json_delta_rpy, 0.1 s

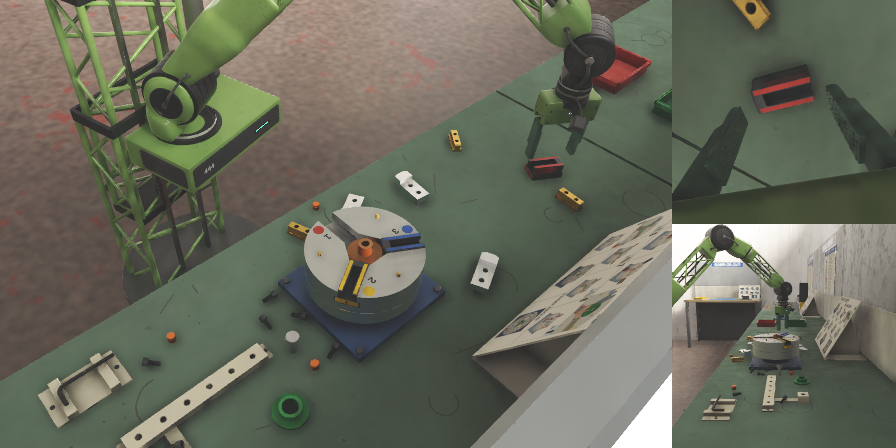R 872 252 61, 0 0 -100, -72 -69 0, 82. Base. Camera 1010 -822 838, -36 59 -72, 84 54 2

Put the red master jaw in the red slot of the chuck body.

{"arm": {"position": {"x": 0.0, "y": 0.7, "z": -3.5}}}
